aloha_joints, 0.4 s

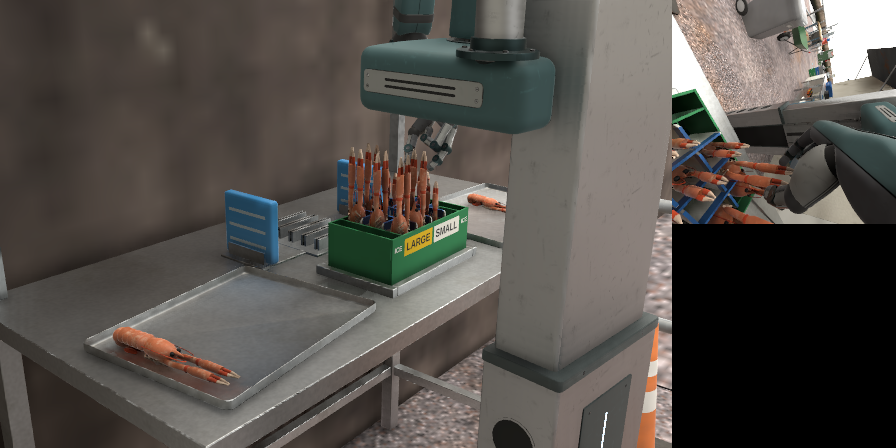R joints 32 51 115 61 132, 292 -126 214, -2 54 -84, -100 -9 -3, 19, tips 14 23 124, 15 70 125, 6 44 63. Torso joints 916. Base. Camera -535 859 522, 69 -65 -32, -68 -73 0
[0.554, 0.887, 2.009, 1.058, 2.297, 0.20, 0.014, 0.023, 0.124, 0.015, 0.070, 0.125, 0.006, 0.044, 0.063, 0.916, 0.000, 0.000, 0.000]

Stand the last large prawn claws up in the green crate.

[0.553, 0.832, 2.032, 1.089, 2.297, 0.21, 0.015, 0.023, 0.124, 0.015, 0.071, 0.125, 0.006, 0.043, 0.071, 0.916, 0.000, 0.000, 0.000]
